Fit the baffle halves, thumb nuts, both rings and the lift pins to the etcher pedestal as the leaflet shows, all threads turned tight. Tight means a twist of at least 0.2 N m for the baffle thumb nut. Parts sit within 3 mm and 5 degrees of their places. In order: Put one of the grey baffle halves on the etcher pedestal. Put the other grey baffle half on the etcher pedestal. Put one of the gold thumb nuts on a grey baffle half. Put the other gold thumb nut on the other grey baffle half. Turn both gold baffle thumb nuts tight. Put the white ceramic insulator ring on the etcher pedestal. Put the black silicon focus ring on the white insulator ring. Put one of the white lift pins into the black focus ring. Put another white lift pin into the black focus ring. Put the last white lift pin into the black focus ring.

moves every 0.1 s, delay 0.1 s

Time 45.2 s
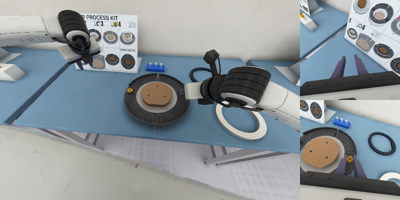C552 R539584329492577564599500512025e611555261 L415575366455577546571500570036e383517294

R500504500
R500505500
R500505500
R500505500
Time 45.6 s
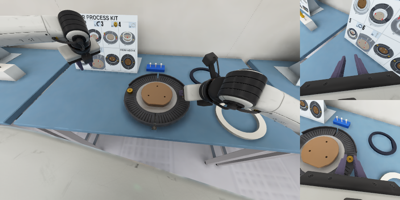C552 R539586329493576564599499512025e611556261 L415574366455576546571500570036e383517295

R500505500500500501511
R500504501
hold
hold
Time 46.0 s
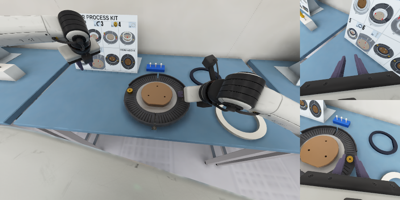C552 R539587329492576564599500512036e611557260 L415575365455577546571500571036e383517294

hold
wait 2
R500500500498497499500 L509501495498500498500
R500500500495494498500 L519501489495500495506
R500500500493490496500 L531502483492500493500
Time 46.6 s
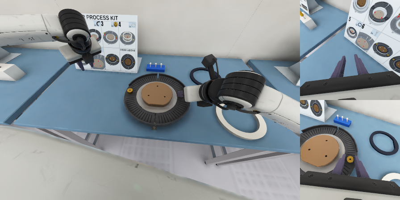C552 R539587329490579561599499516036e612556260 L419575363457580543571500571036e384516295

R499500499492487495506 L539503479490500491500
R499500499491485495500 L545502476489500489500e515490511
R499500499491484495500 L547502475489500488500e516490511
R499500499491484494500 L548501474489500488500e517493512
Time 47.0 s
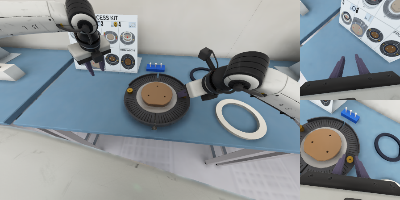C552 R538587329486586549594496535042e612552262 L435575355468589532571500570042e389513299

R500500499491485494500 L548502473488500488500e517496512
R500501499491485494500 L549502474488500488500e517497512
R500501499492485494500 L549502474488500488500e517497511
R500501499492485493500 L547503474488500488500e517500511
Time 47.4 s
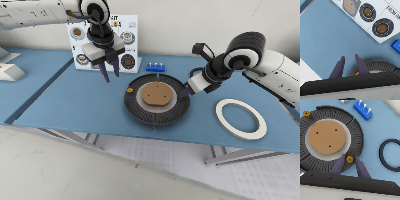C552 R538587328484593534582494556042e609548266 L457576343485598515571500570042e396511304

R500501498492485493500 L544507476489500489500
R500501498491484494500 L533518482492500492500
R501501499491484494500 L521527489495500494500
R501501499492485493500 L510525495
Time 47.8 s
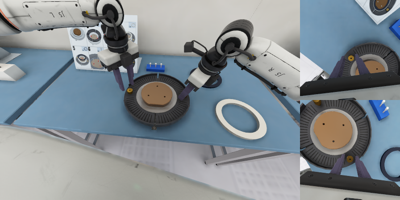C552 R538588328488598516563496577042e603543272 L474584333499600501571500571042e403514310

R500501498492485493500 L503518498
R501501499493486493500 L500509499
R501501499494487493500e487487510 L499503500
R501501499495490495500
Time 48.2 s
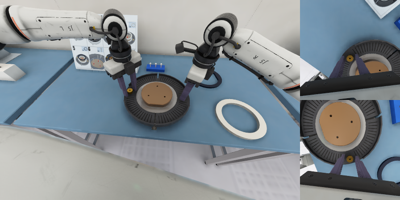C552 R539588327496600503545499589042e597539278 L475588333500600500571500571042e403516310

R501500500497492496500e493490505
R501500500499486498500
R500500500500477499500
R500500500500473500500
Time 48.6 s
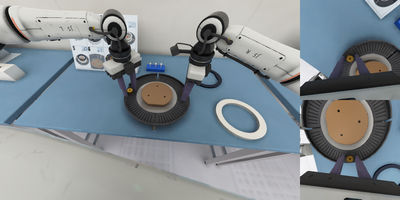C552 R539589327500600500523500597042e595536279 L475588333500600501571500571042e403516310

R500500501500475500500 L500500500499500500500
R501500500500485500500
R500500500
R500500500500499500500
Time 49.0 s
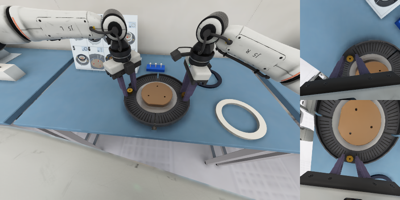C552 R539588327500600500499500600042e595536279 L475588333500600500571500571042e403516310

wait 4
R500500500500500500460 L500500501500500500460
R499500499500503500460 L500500501500504500460
R499500499500516500460 L500500501500523500460
R500500500500531500500 L500500500500543500500
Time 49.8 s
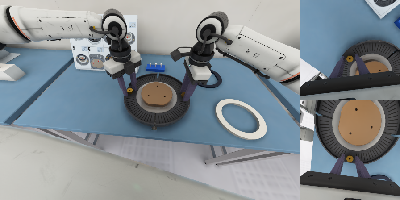C552 R539588327500600500503500600042e595536279 L475588333500600500576500565032e403517311

R500500500500537500461 L500500500501553500474e499502500
R500500500500538500500e503497498 L500500500501555500500
R500500499500539500500e504489498 L500500500500554500500
R500500499500539500500 L500500500500554500500
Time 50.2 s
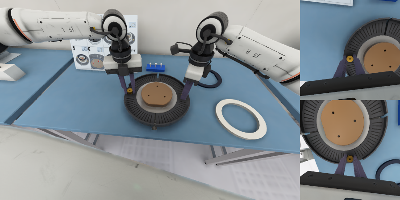C552 R539589327500600500556500583026e595534279 L475589333500600500600500492026e403518311

R500500499500538500500 L500500500500555500500
R500500499500538500500 L500500500500555500500
R500500499500539500500 L500500500500554500500e499502500
R500500499500539500500 L500500500500554500500
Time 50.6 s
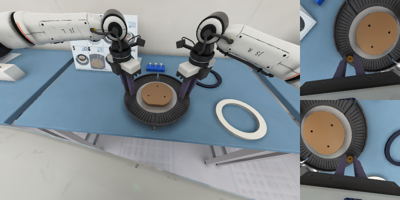C553 R539589327500600500592500538026e595534279 L475589333500600500562500421026e403520311

R500500499500538500500 L500500500500555500500
R500500499500538500500 L500500500500555500500
R499500499500538500500 L500500500500554500500e500501500
R499500499500539500500 L500500500500554500500
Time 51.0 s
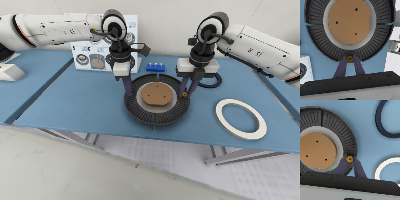C553 R539589327500600500598500481026e595534279 L475589333500600500484500401026e403521311

R499500499500539500500 L500500500500555500500
R499500499500538500500 L500500500500555500500
R499500499500538500500 L500500500500554500500e500500500
R499500499500538500500 L500500501500554500500
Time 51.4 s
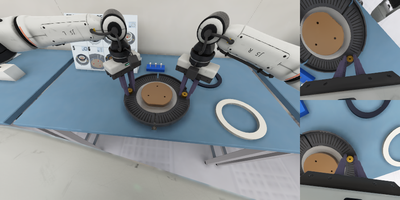C552 R539588327500600500576500435026e596534279 L475588333500600500422500437026e403523311

R499500499500538500500 L500500501500555500500
R499500499500538500500 L500500501500555500500
R498500499500538500500 L500500500500555500500
R498500500500539500500 L500500500500554500500e500500500
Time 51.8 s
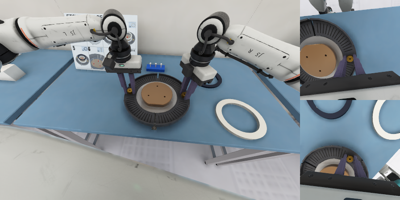C552 R539588327500600500527500404026e596535279 L475589333500600500401500514026e403524311

R498500500500539500500 L500500500500554500500
R498500500500535500500 L500500501500551500500
R499500500500522500500 L500500501500532500500
L500500500500511500500
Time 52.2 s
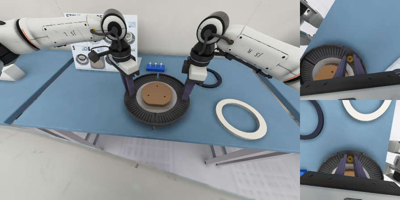C552 R539588327500600500471500404026e595535279 L475588333500600500442500581026e403524312

hold
hold
R498500500500500500510 L500500500500500500510
hold
hold
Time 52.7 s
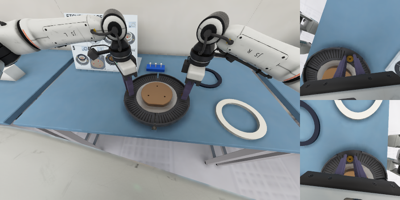C552 R539588327501600500464500407026e595535279 L475588333500600500450500587028e403524312

hold
R501500500500487500500 L500500500500489500500
R501500500500466500500 L500500500500468500500
R500500500500451500500 L500500500500454500500e499495499
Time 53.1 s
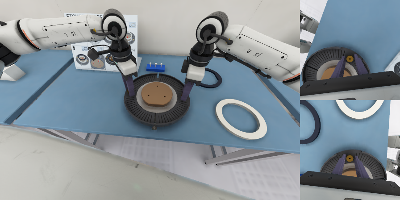C552 R539588327500600500471500404036e595535279 L475588333500600500445500583036e403524312

R500500500500447500500 L500500500500451500500
R500500500500446500500 L500500500500450500500
R500500501500446500500 L500500500500450500500
R500500501500446500500 L500500500500450500500
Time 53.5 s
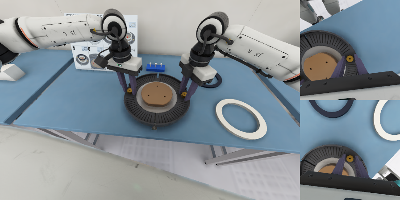C552 R539588327500600500555500417036e595534279 L475588333500600500401500516036e403523311

R500500500500446500500 L500500500500450500500
R500500500500446500500 L500500500500450500500e499495499
R500500500500446500500 L500500500500450500500
R500500500500447501500 L500500500500450499500
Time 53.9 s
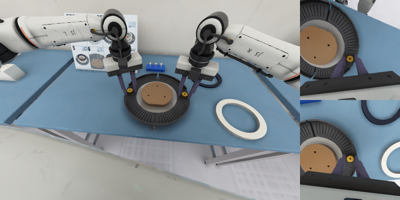C552 R539588327500600500599500484036e595534279 L475588333500600500417500444036e403522311

R500500500500447501500 L500500500500450499500
R500500500500446500500 L500500500500449500500
R500500500500446500500 L500500500499450500500e502494500
R500500500500446500500 L500500500500450500500
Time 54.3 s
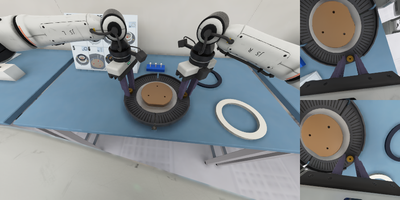C552 R539588327500600500580500561036e595533279 L475589333500600500480500402036e403521311

R500500500500446500500 L500500500500450500500
R500500500500446500500 L500500500500450500500
R500500500500446500500 L500500500500450500500
R500500500500446500500 L500500500500450500500e500495499
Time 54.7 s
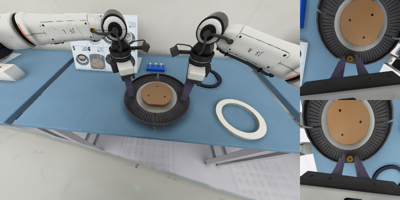C552 R539589327500600500510500600036e595533279 L475589333500600500553500415036e403520311

R500500500500446500500 L500500500500450500500
R500500500500447500500 L500500500500450500500
R500500500500447500500 L500500500500450500500
R500500500500446500500 L500500500500450500500
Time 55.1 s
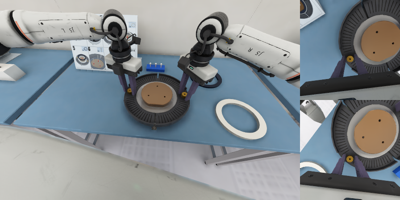C552 R539589327500600500442500582036e595533279 L475589333500600500594500466036e403519311

R500500500500446500500 L500500500500450500500e500495499
R500500500500446500500 L500500500500449500500
R501500500500446500500 L500500500500450500500
R501500500500446499500 L500500500500450500500
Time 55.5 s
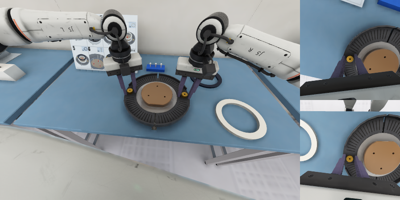C552 R539589327500600500400500503036e596533279 L475589333500600500587500549036e403517310

R500500500500446499500 L500500500500450500500e501494499
R499500500500459500500 L500500500500461500500
R500500500500480500500 L500500500500481500500
hold
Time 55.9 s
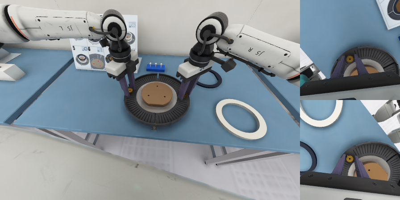C552 R539589327500600500418500443036e596532279 L475589333500600500544499590036e403515310

hold
R500500500500501500464 L500500500499501500464
hold
hold
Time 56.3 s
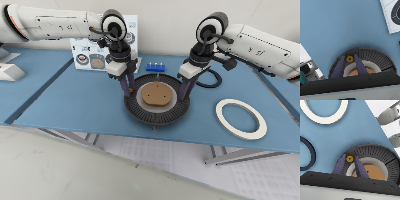C552 R539589327500600500421500439036e596532279 L475589333500600500541500591036e403515310

hold
hold
hold
R500500500500512500500 L500500500501511500500
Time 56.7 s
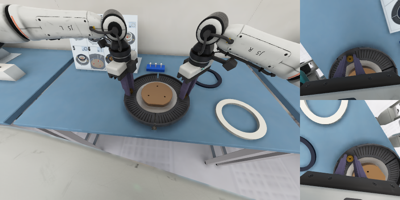C552 R539589327500600500421500439026e596532279 L475589333500600499541500591026e403516310

R500500499500534500500 L500500500501531500500
R500500499500549500500 L500500500500546500500
R500500499500553500500 L500500500500550500500
R500500499500553500500 L500500500500550500500e499501500
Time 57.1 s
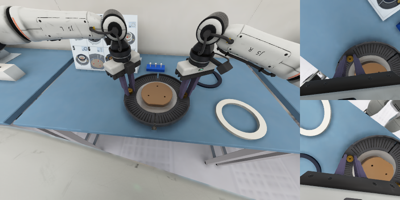C553 R539589327500600500401500489026e596532279 L475589333500600500580500560025e403517310

R499500499500553500500 L500500500500550500500
R499500499500554500500 L500500500500550500500
R499500499500554500500 L500500500500551500500
R499500499500554500500 L500500500500551500500
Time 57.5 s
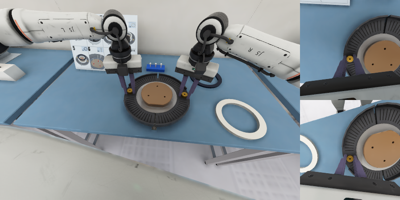C553 R539589327500600500417500556026e595533279 L475589333500600500600500498025e403518311

R499500499500554500500 L500500500500550499500e500501500
R499500500500553500500 L500500500500550499500
R499500500500553500500 L500500500500550500500
R499500500500554500500 L500500500500550500500
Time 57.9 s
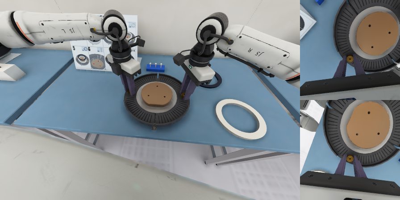C552 R539589327500600500494500600026e595533279 L475589333500600500564500423025e403520311

R499500500500554500500 L500500500500551499500
R499500500500554500500 L500500500500551499500e500502500
R499500500500554500500 L500500500500550500500
R499500500500554500500 L500500500500550500500
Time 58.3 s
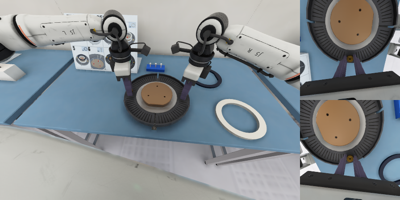C552 R539589327500600500562500579026e595533279 L475589333500600500502500400025e403521311

R499500500500554500500 L500500500500550500500
R499500500500553500500 L500500501500550500500e500500500
R499500500500553500500 L500500501500551500500
R499500500500554500500 L500500501500551500500
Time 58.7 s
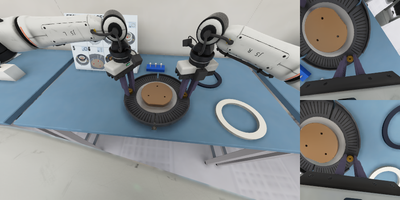C552 R539589327500600500600500499026e595534279 L475589333500600500425500433025e403522311

R499500500500554500500 L500500501500550500500
R500500500500554500500 L500500501500550500500
R500500500500554500500 L500500501500550500500e500499500
R500500500500554500500 L500500501500550500500
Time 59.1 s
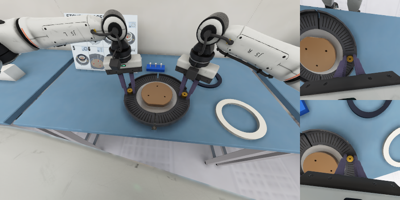C552 R539589327500600500575500433026e596534279 L475589333500600500400500494025e403524312

R500500500500553500500 L500500501500550500500
R500500500500553500500 L500500501500550500500
R500500500500554500500 L500500501500551500500
R500500500500542500500 L500500501500539500500
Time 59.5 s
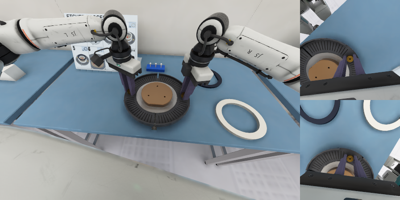C552 R539589327500600500503500400026e596535279 L475589333500600500424500565025e403524312

R500500500500520500500 L500500501500518500500
L500500501500505500500
hold
hold
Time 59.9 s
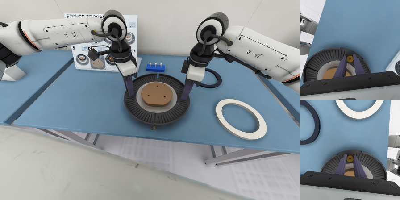C552 R539589327500600500465500406026e595535279 L475589333500600500452500588025e403525312

R500500500500500500510 L500500501500499500511
hold
hold
hold
L500500500
